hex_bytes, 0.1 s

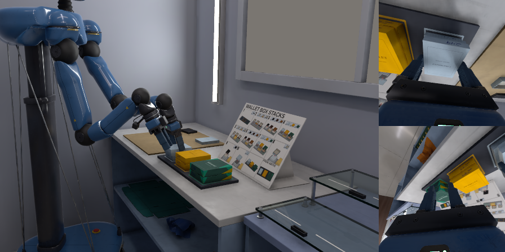R -87 385 1395, 48 88 -8, 17 0 99, 32. L -53 444 1607, 27 95 14, -45 0 89, 83. Base. Camera 513, 0 21 98, 100 -1 0

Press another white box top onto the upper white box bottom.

800800800800800800A897EC7E48218008008002E5800800800
